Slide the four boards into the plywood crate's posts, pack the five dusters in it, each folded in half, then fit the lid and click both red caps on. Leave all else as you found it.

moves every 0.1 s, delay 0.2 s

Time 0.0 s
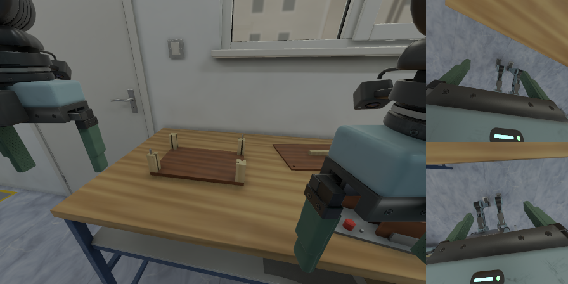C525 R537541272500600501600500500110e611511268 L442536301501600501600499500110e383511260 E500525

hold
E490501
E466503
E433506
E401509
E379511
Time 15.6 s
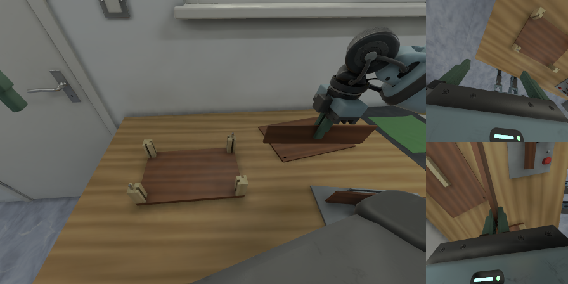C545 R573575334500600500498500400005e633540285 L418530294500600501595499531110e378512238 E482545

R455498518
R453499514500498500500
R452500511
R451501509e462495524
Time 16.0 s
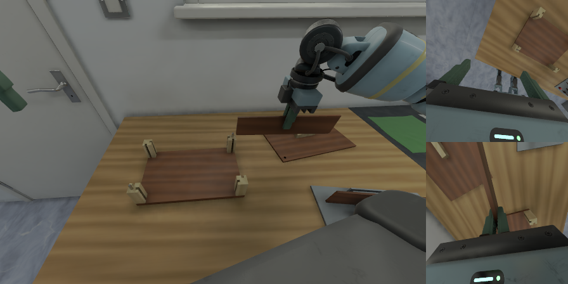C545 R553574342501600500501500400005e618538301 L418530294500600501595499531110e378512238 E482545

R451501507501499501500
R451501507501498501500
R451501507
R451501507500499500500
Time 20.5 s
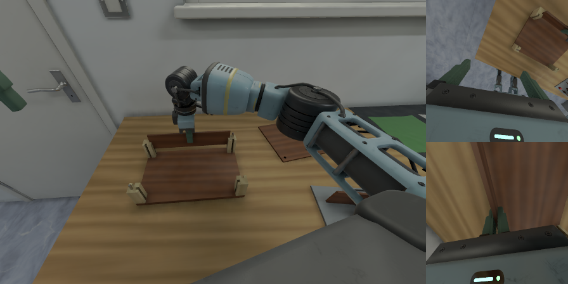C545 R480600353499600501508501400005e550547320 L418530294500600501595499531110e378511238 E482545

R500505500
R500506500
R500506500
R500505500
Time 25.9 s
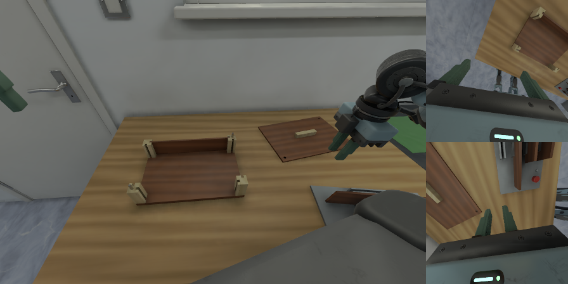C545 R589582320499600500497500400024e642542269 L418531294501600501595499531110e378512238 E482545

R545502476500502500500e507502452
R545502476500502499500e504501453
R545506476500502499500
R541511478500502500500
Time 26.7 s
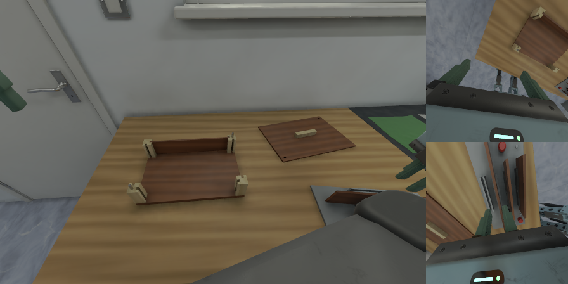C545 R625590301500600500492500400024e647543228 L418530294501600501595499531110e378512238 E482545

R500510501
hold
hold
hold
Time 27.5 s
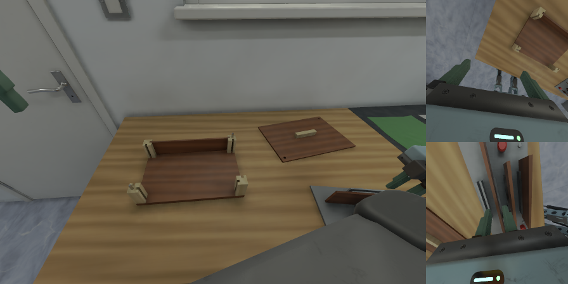C545 R626601300500600500492500400024e647543226 L418531294500600501595499531110e378512238 E482545

R500520500e500503502
R500515500e500501502
R500508500e500502501
Re500501501
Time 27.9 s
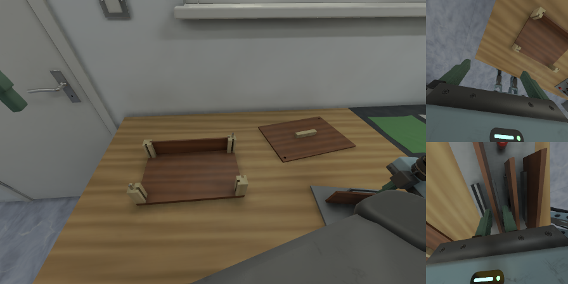C545 R626610299500600500492500400024e647543226 L418530294500600501595499531110e378511238 E482545

R500500500500500499500
hold
hold
R500500500500500500476
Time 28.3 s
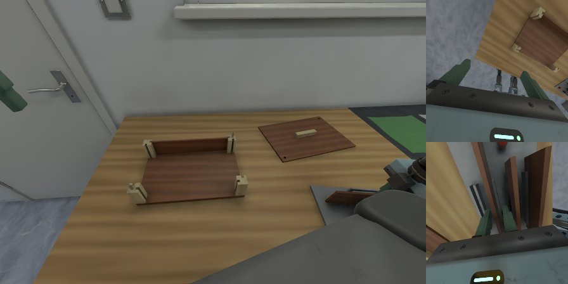C545 R626611300501600500492500400024e647544226 L418530294500600501595499531110e378512238 E482545

hold
hold
hold
hold
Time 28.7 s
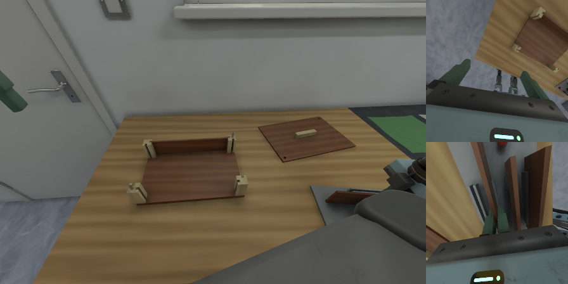C545 R626611300501600500492500400006e647544226 L418531294500600501595499531110e378512238 E482545

hold
R500489500
R500477500
R500466500e499500498
R500458500e500501498
R499452500e500499503
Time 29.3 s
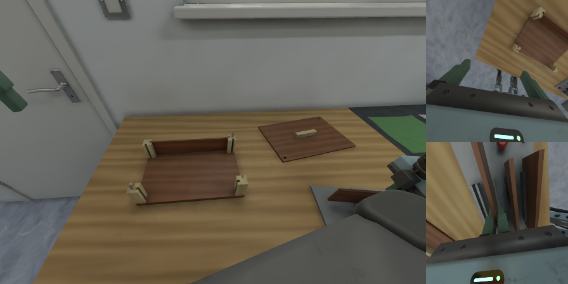C545 R626606300501600500492500400005e647543226 L418531294500600501595499531110e378512238 E482545

R496452502e501498508
R482462505499499500500e502493517
R467472510e503488525
R457486512499498500500
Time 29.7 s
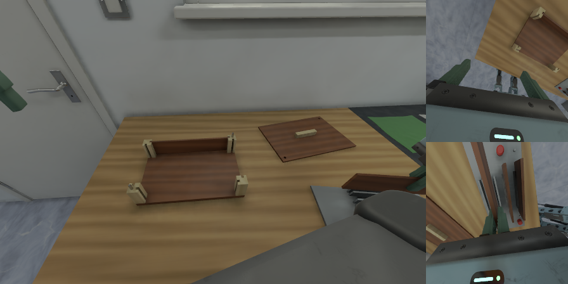C545 R625586300500600500491500400005e647543226 L418530294500600501595499531110e378512238 E482545

R453494513500498500500
R452498514500498501500
R452498514500498501500
R452497514500498500500
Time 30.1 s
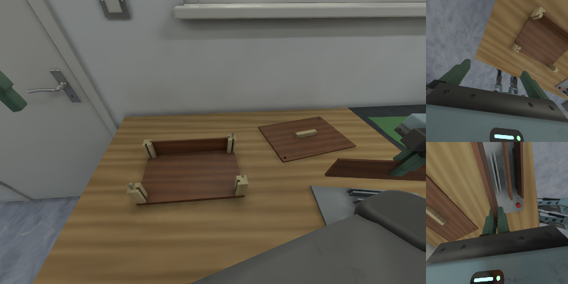C545 R608578305501600500494500400005e648539241 L418530294500600501595499531110e378512238 E482545

R452497514500498500500
R451497514500498501500
R451497513500498501500
R452497513500498500500e475502552
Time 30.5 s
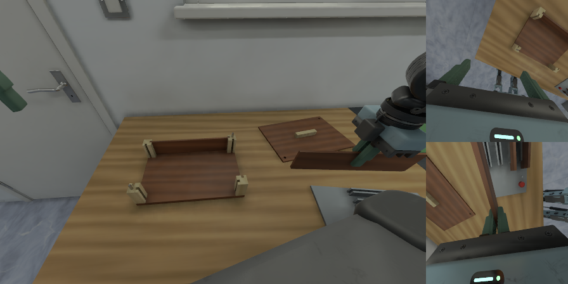C545 R587577311500600500497500400005e644540263 L418530294500600501595499531110e378512238 E482545

R452497513500498500500
R451497509501498500500
R451499503501498501500
R450499498501498501500
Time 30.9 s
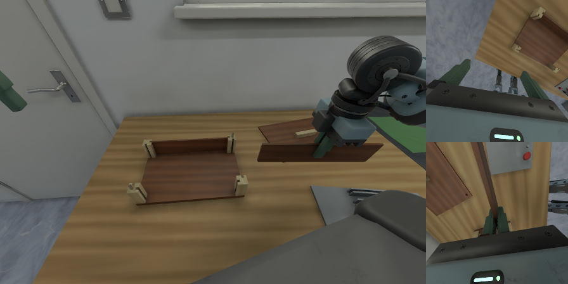C545 R565576317500600499500499400005e633542286 L418530294500600501595499531110e378512238 E482545

R450499494e461497535
R450500493500499500500e460495532
R450500492500499500500
R451500492500498500500
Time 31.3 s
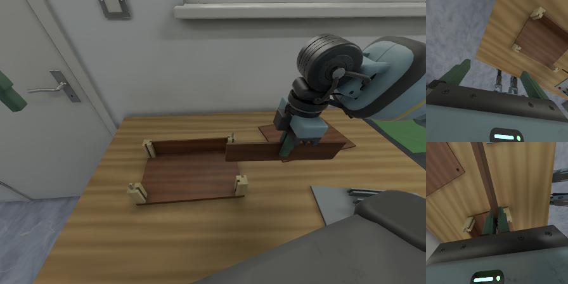C545 R543576316500600500502500400005e616542303 L418530294500600501595499531110e378512238 E482545

R451499492e455493522
R451499493500499501500e454491518
R451500492500499501500e452494515
R451501492e453496512
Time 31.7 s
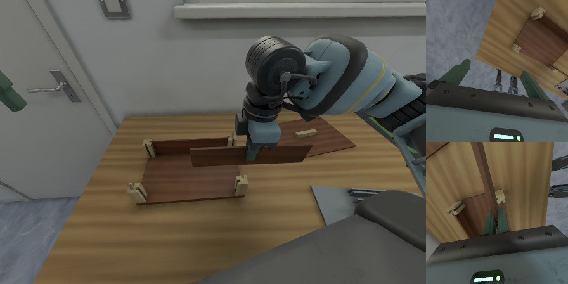C545 R521575313500600500504500400005e596539315 L418530294500600501595499531110e378511238 E482545

R450500492501499501500
R451502493501498501500
R454507493
R466518494500499500500
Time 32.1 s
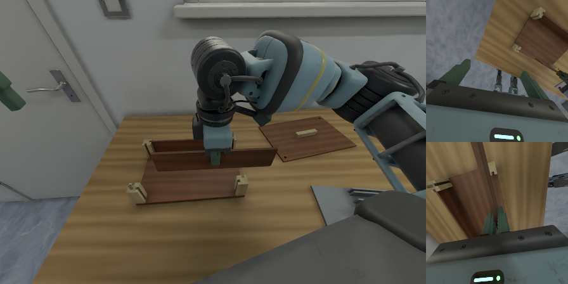C545 R499575309499600500506500400005e574536320 L418530294500600501595499531110e378511238 E482545

R481526497
R492526499
R498519500
R501510500
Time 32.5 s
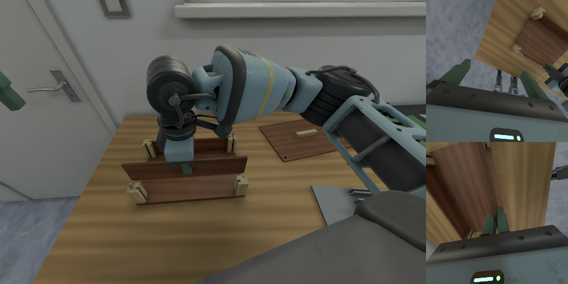C545 R484582307500600501507501400005e559540321 L418530294500600501595499531110e378511238 E482545

R501503500
hold
hold
hold
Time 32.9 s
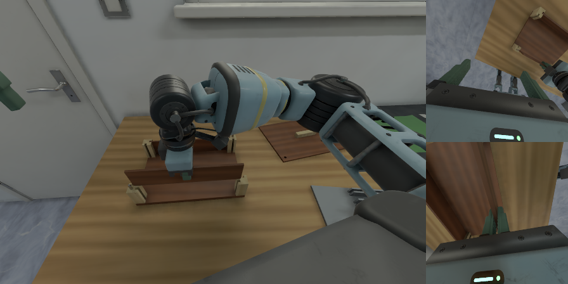C545 R483588307499600501507501400005e559543321 L418530294500600501595499531110e378511238 E482545

R500501500
R500503499
R500504499499500500500
R500505499
R500506500499500500500
R500506500
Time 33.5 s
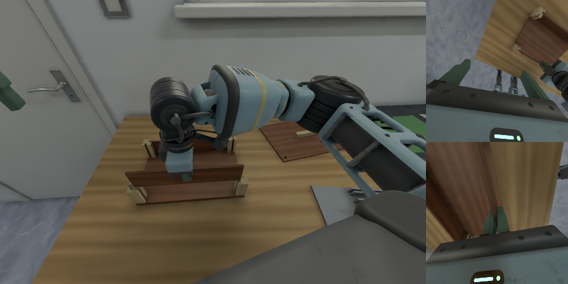C545 R483589306499600500507500400005e559543321 L418530294500600501595499531110e378511238 E482545

R500505500
R500505500
R500505500
R500505500
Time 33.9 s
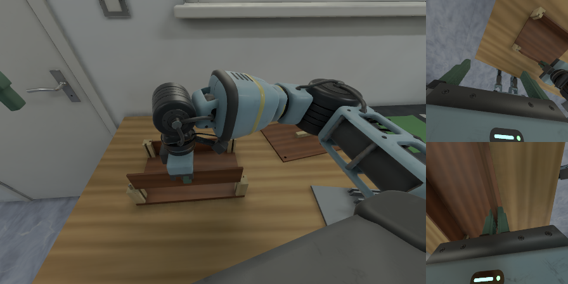C545 R483591306499600499507499400005e559545321 L418530294500600501595499531110e378511238 E482545

R500506500
R500506500
R500505500
R500505500
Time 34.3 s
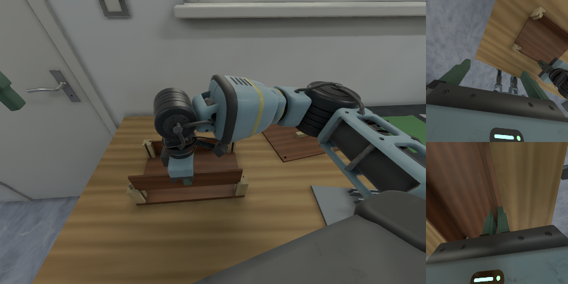C545 R483594306499600499507499400005e559546321 L418530294500600501595499531110e378511238 E482545

R500506500
R500505500
R500505500
R500506499
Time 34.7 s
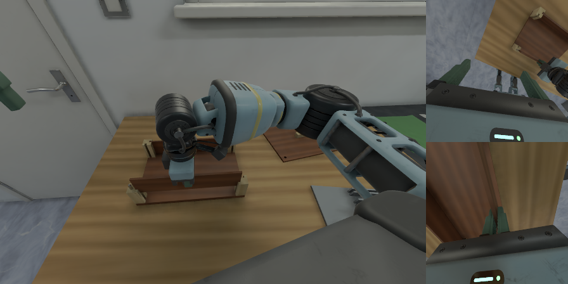C545 R483597306499600499507499400005e560548321 L418530294500600501595499531110e378511238 E482545

R500506499
R500505500
R500505500
R500505500
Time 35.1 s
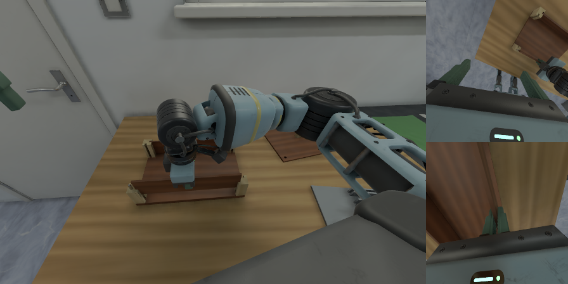C545 R483599306499600500508500400005e560549321 L418530294500600501595499531110e378511237 E482545

R500505500
R500506500
R500506500
R500505500
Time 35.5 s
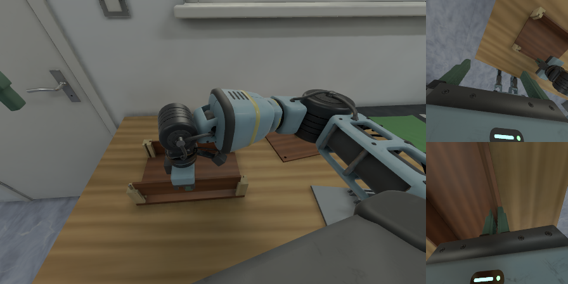C545 R483601306499600499508499400005e560550321 L418530294500600501595499531110e378511238 E482545

R500505500
R500506500
R500506500
R500505500
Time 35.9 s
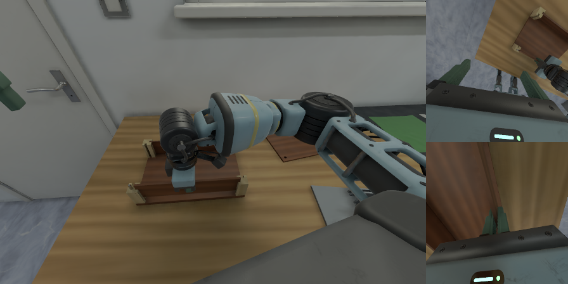C545 R483604306499600499508499400005e560552320 L418530294500600501595499531110e378511238 E482545

R500505500
R500505500
R500505500
R500505500
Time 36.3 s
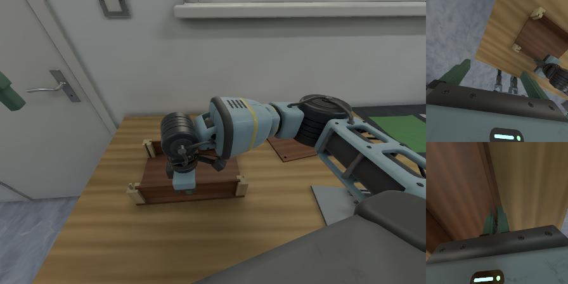C545 R483606306499600499507499400005e560553320 L418530294500600501595499531110e378511238 E482545

R500504500
R500500500500500500500
hold
hold
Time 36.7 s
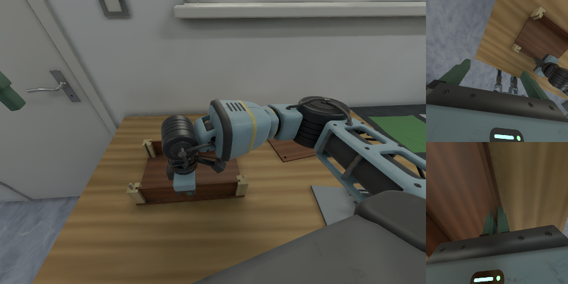C545 R483608306500600499507500400005e560554320 L418530294500600501595499531110e378511238 E482545

hold
hold
hold
R500500500500500500519
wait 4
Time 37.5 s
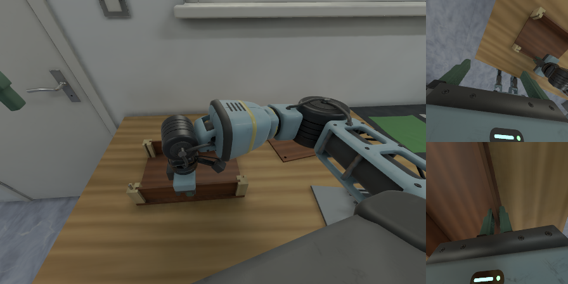C545 R483608306500600499507499400019e560554320 L418530294500600501595499531110e378511238 E482545

hold
R500489500
R500477500
R500465500
R501458500
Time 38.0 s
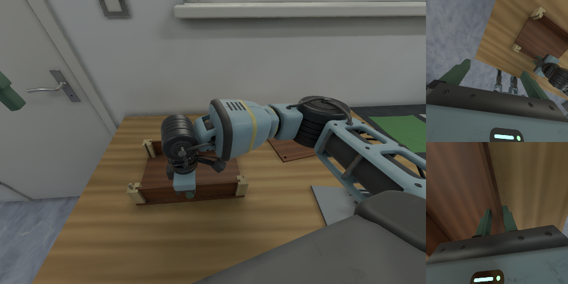C545 R483606306500600499507499400024e560553320 L418530294500600501595499531110e378511238 E482545

R510457501
R522462502
R536476504
R547491504500501500500
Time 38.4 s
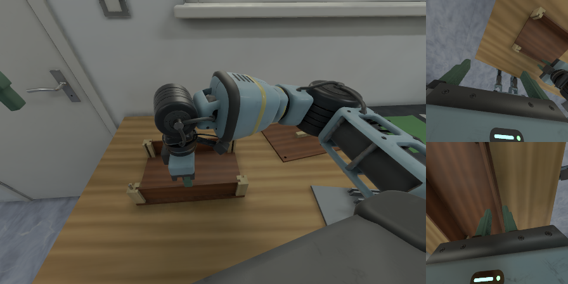C545 R485589306499600500508500400024e561544321 L418530294501600501595499531110e378511238 E482545

R551499505
R551500505500501499500
R550500505e552500487
R551501504499501500500e552498481
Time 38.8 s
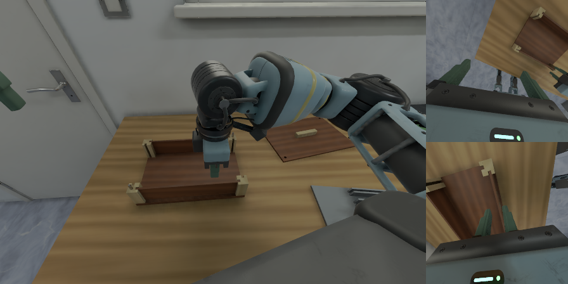C545 R504583308499600500506500400024e579542320 L418530294501600501595499531110e378511237 E482545

R551500504499502500500
R551500505
R550501505500501499500
R550500505
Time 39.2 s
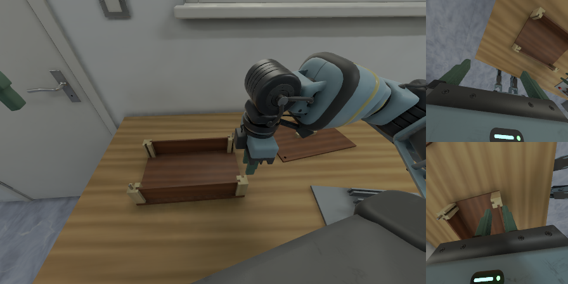C545 R526583311499600500504500400024e603543312 L418530294501600501595499531110e378511238 E482545

R551500505500501499500
R551500504500501500500
R550500503500501500500
R550500501500502500500
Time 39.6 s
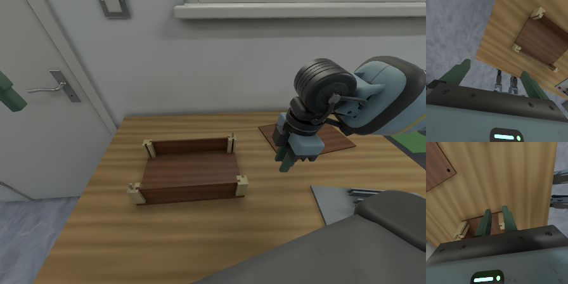C545 R549583313500600500503500400024e623544297 L418530294501600501595499531110e378512238 E482545

R550501495500502499500
R549502489500502499500
R548502486500502500500
R548502484500502500500e518499445
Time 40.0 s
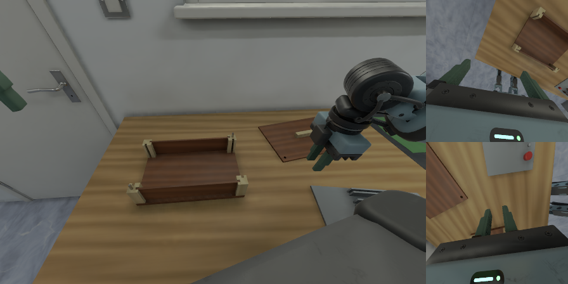C545 R571584313500600500501500400024e638543277 L418530294501600501595499531110e378512238 E482545

R548502484500503500500e514499443
R547502484500503500500e509500446
R548502484500502499500
R548503483500502500500
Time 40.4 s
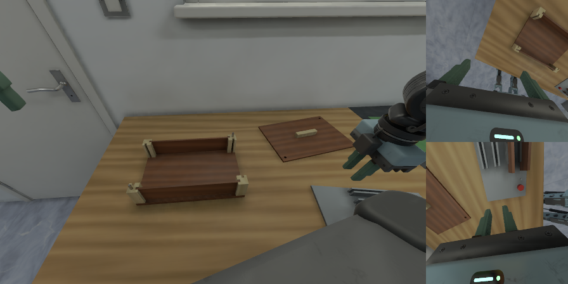C545 R593584306499600500497500400024e647541251 L418530294501600501595499531110e378511237 E482545

R547506481500503500500
R543510480
R535516480500502499500e494502463
R524521483e494503473
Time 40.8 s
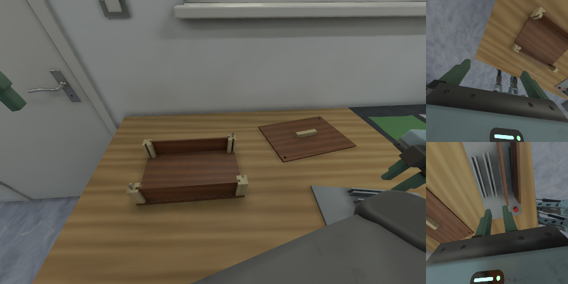C545 R614586298499600500494500400024e647540229 L418530294501600501595499531110e378511237 E482545

R512522490e496502484
R504518496
R500509500500500500500
R500503501
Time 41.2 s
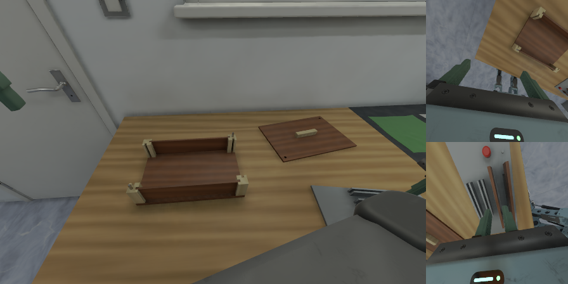C545 R625594291500600500492500400024e645540216 L418530293500600501595499531110e378511237 E482545

hold
hold
R499510499
R499520499
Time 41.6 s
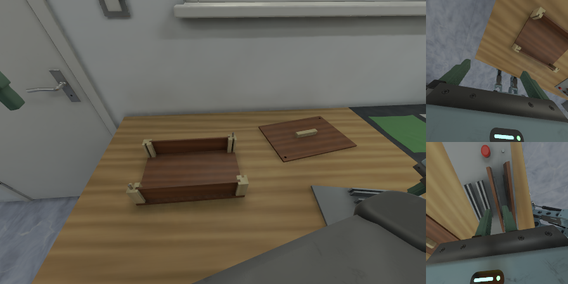C545 R625597291500600500492500400024e645540216 L418530293500600501595499531110e378511237 E482545

R500524500500501500500
R500523500e501504502
R500520500e501505501
R500515500
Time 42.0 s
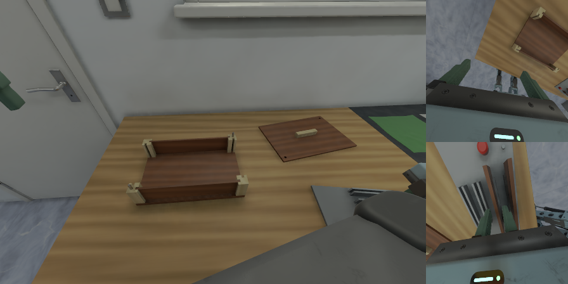C545 R625605290500600500491500400024e645540216 L418530293500600501595499531110e378511237 E482545

R500508500
hold
hold
R500500500500500500476
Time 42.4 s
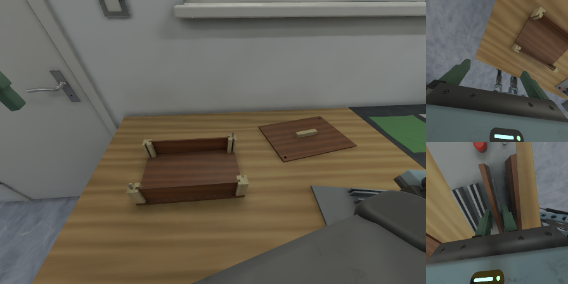C545 R625611291500600500491500400024e645542217 L418530294500600501595499531110e378511237 E482545

hold
hold
hold
hold
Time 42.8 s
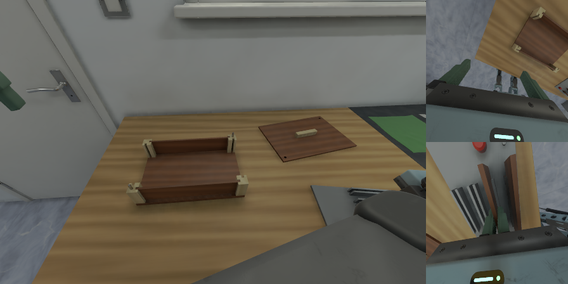C545 R625611291500600500491500400005e645542217 L418530294500600501595499531110e378511237 E482545

hold
R500489500
R500477500
R500466500e499499495
R500458500e499499498
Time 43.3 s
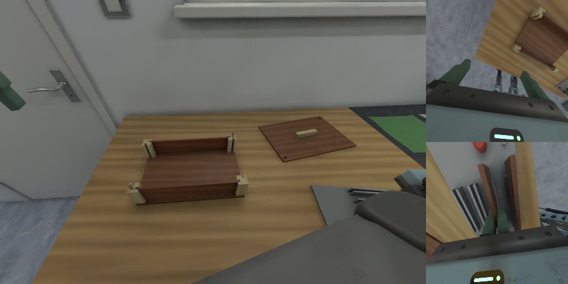C545 R625609291500600500491500400005e645541217 L418530294500600501595499531110e378511237 E482545

R500454500500499500500e500498500
R496453502500498500500e502498506
R484461508500494500500e504495519
R470473515499490500500e506487530
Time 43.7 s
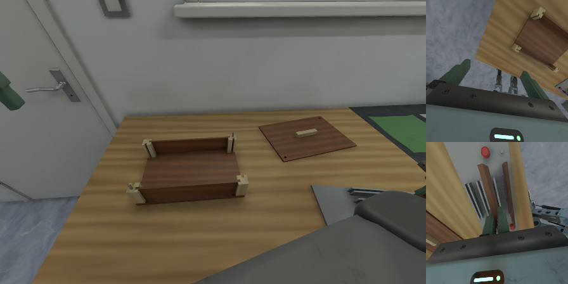C545 R625591290500600500491500400005e645540216 L418530293500600501595499531110e378511237 E482545

R460485520499487500500e506489541
R457494521500485500500
R456498522500484500500
R456498522500484501500
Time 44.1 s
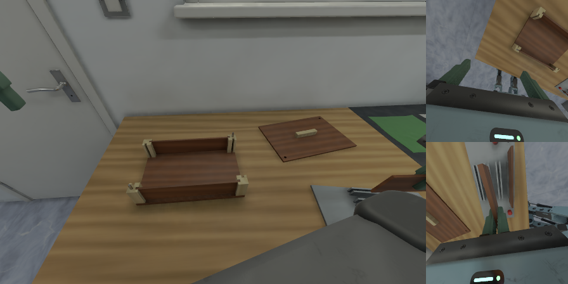C545 R613578296500600500505500400005e647537228 L418530294500600501595499531110e378511237 E482545

R455497522500485501500
R455497522500485500500
R456497522500484500500
R456497522501484501500
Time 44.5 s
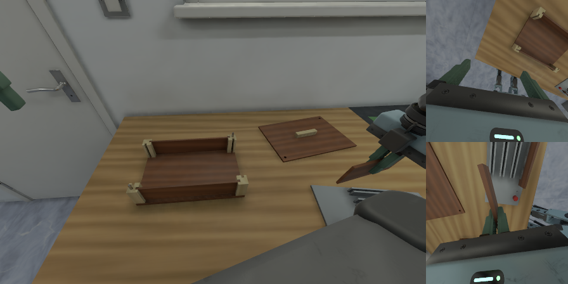C545 R593577306500600500529500404005e646538252 L418530294500600501595499531110e378511237 E482545

R455497522501485501500
R455497521500485500500e471505553
R454498519500485500500e467502549
R453498516501485500500
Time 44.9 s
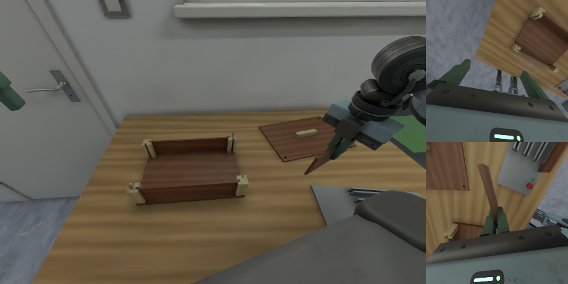C545 R574576316500600500550500414005e638543277 L418530294500600501595499531110e378511237 E482545

R452499510501487500500
R451499505500488500500
R450500502500488500500e462495532
R450501501500488501500e461486527
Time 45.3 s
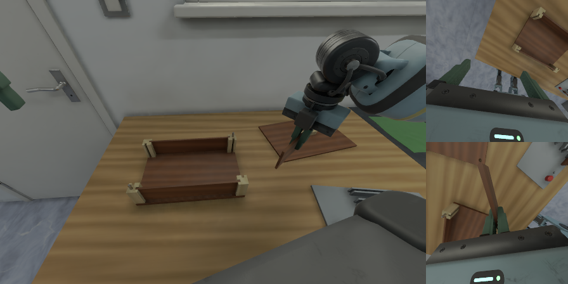C545 R553575322500600500568500427005e622544297 L418530293500600501595499531110e378511237 E482545

R451501501500488501500e461489524
R450501501500488501500e458488522
R451500501500489500500e457486519
R450500501500489500500e454491517
